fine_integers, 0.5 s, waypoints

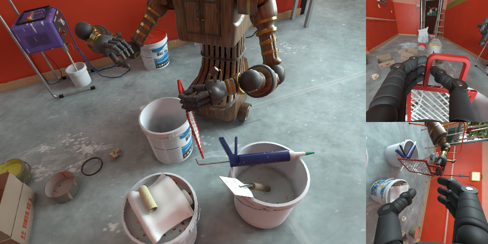R 552 -150 746, 8 92 -37, 3 37 93, 45, tips 0 -32 145, 23 30 146, 0 30 146, -23 30 146. L 637 162 694, 60 -79 -11, -80 -60 0, 6, tips 0 15 144, 23 -8 146, 0 -9 146, -23 -11 146. Camera 1145 510 1204, -57 -42 -71, -48 87 -13
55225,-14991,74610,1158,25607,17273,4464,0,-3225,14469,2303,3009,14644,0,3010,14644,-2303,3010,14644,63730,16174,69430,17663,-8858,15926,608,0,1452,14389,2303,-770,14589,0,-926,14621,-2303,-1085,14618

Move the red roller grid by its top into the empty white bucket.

55136,-14886,74612,1152,25601,17288,4444,0,-3219,14478,2303,3006,14645,0,3006,14645,-2303,3006,14645,61859,4485,69298,14846,-11311,13529,0,0,-1310,12865,2303,704,13871,0,726,13868,-2303,467,13903
